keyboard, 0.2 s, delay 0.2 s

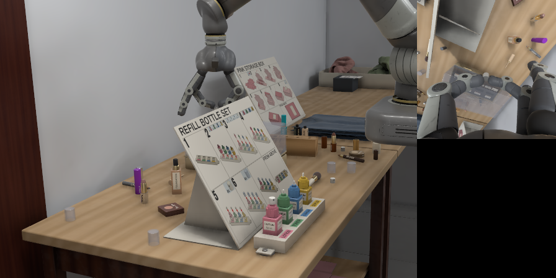R 11 311 1667, -2 100 0, -100 -2 8, 7, tips 0 -17 158, 30 96 176, 0 13 160, -30 99 175. Base. Camera 543, -1 24 97, 100 3 0

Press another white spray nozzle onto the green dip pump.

> d6 r23 s41 q14 x7
